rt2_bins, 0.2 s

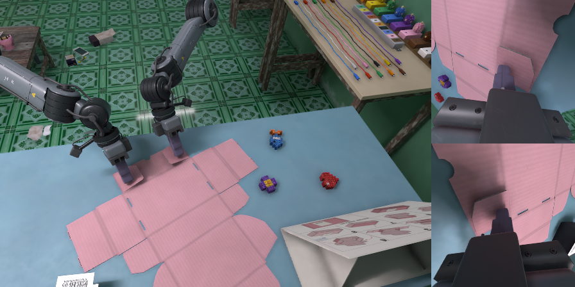R 560 -147 28, 51 6 -86, 85 11 51, 0. L 539 25 29, 51 6 -86, -85 -10 -52, 0. Base. Camera 1027 -154 748, -51 33 -79, 48 88 6

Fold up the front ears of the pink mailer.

0 129 122 159 128 128 128 255 128 134 158 128 128 128 254 128 128 128
